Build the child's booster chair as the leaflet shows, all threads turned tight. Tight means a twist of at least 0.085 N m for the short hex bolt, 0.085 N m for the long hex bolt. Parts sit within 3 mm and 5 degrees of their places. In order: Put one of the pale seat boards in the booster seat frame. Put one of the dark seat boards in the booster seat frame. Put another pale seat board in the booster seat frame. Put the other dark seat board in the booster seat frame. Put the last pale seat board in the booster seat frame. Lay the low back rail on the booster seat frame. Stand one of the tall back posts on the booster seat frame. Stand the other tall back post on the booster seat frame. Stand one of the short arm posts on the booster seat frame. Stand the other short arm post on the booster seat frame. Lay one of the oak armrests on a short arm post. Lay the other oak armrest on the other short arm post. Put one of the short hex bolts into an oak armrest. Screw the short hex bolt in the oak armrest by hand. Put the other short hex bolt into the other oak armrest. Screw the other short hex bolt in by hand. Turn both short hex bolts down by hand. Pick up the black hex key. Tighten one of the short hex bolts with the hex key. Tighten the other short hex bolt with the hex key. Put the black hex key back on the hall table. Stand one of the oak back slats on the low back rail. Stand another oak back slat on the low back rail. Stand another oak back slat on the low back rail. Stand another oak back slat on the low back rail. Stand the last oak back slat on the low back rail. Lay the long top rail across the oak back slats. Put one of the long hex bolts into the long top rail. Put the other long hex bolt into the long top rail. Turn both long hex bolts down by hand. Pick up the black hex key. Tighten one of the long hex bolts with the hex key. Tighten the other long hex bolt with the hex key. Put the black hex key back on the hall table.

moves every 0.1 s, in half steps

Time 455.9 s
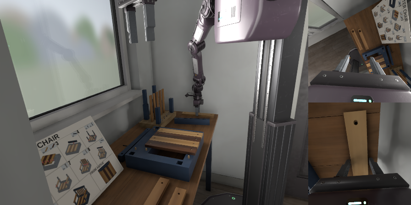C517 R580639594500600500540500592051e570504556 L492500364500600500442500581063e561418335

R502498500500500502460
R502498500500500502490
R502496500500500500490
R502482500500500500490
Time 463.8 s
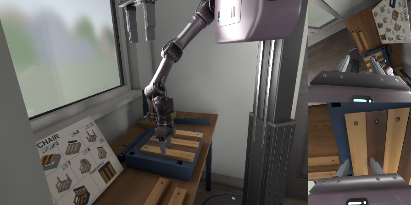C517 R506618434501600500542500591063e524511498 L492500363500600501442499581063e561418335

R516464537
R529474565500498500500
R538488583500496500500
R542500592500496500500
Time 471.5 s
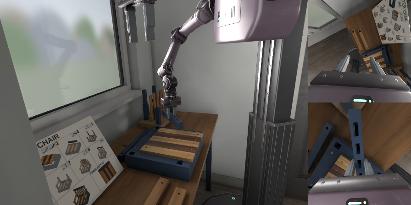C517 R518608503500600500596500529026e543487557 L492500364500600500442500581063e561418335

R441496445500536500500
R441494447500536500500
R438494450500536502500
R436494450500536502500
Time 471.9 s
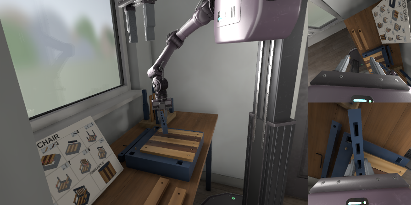C517 R504607492500600500600500501026e536494547 L492500364500600500442500581063e561418335

R438496450500536500500
R438496450500534500500e460520442
R436494450500534500500e461516438
R436496452500534500500e467516436
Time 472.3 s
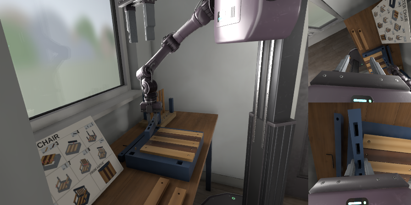C517 R491607482500600500597500478026e528499535 L492500364500600500442500581063e561418335

R444506457500532502500
R454520464500528502500
R472530478500516502500
R492534494
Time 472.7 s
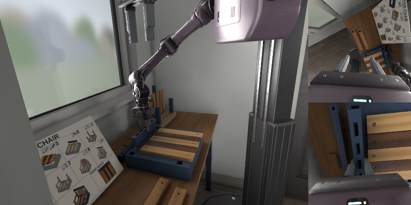C517 R480612474500600501591500458026e523503523 L492500363500600501442500581063e561418335

R502522501
R503504503498500500500
hold
hold
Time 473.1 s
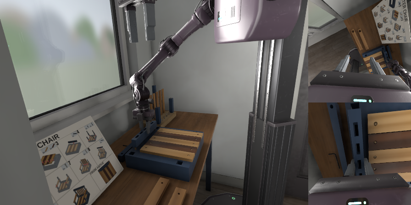C517 R480614475500600500591500458026e524504522 L492500364500600501442499581063e561418335

hold
hold
hold
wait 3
R502500500502500501500
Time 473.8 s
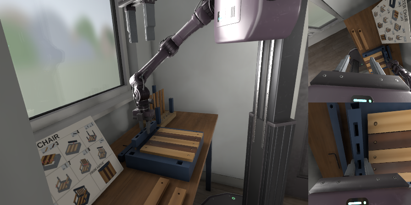C517 R480614475500600500591500459026e524504522 L492500364500600501442500581063e561418335

R501504498
R501506498
R502506501
R502506501
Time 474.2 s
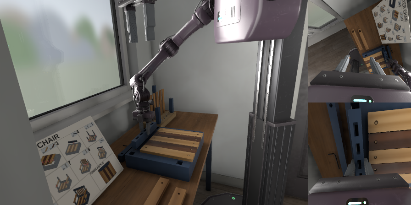C517 R480616474499600501591501459026e524505520 L492500363500600501442499581063e561418335

R504508501
R502508501
R502506501
R502506500
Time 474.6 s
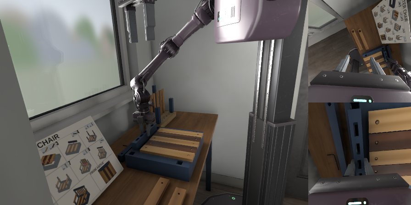C517 R480618474499600501591501458026e524506519 L492500364500600501442500581063e561418335

R502506500
hold
R502502501
hold
R502498501
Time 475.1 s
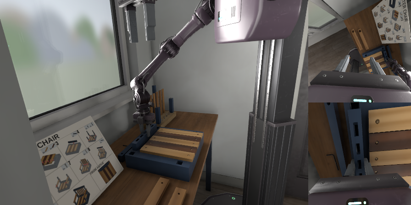C517 R480619474499600501591501459026e524506518 L492500363500600501442499581063e561418335

R502496501
hold
hold
hold
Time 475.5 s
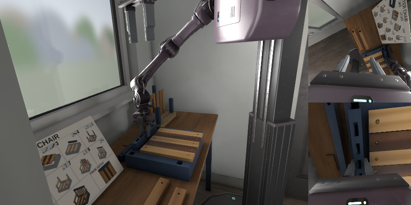C517 R480619474499600501591501459026e524506519 L492500363500600501442500581063e561418335

hold
R502498500500500500512
R502496500
hold
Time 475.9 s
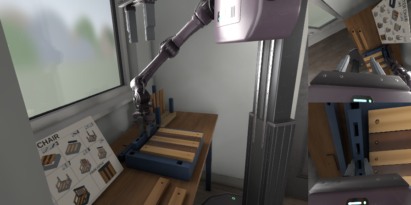C517 R480618474500600501591501458026e524506518 L492500363500600501442499581063e561418335

hold
hold
hold
R502498501
R502484501
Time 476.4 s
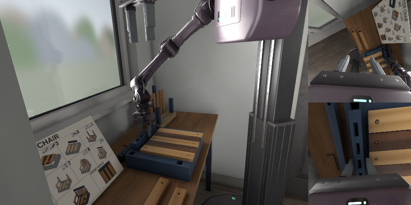C517 R480618474500600501591501459038e524506519 L492500363500600501442499581063e561418335

R502464501
R501448504
R502442514
R502442541500502500500
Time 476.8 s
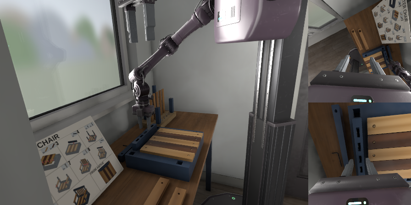C517 R480608475499600501591501458038e524502525 L492500363500600501442500581063e561418335

R499444570
R500448589
R499452595500502500500
R500454597
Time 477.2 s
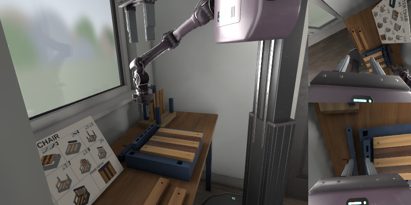C517 R480595496499600501590501457038e529495540 L492500364500600501442500581063e561418335

R497452594500502498500
R499452593
R499452593500502500500
R499454595
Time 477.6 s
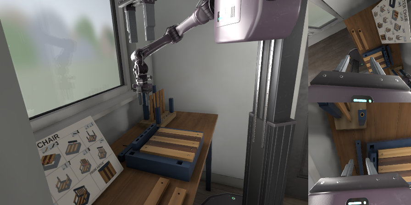C517 R479585517500600501590501456038e536486552 L492500364500600501442500581063e561418335

R499454593500502500500e523460533
R499452593e522460529
R497452594500502500500e523464525
R499452593
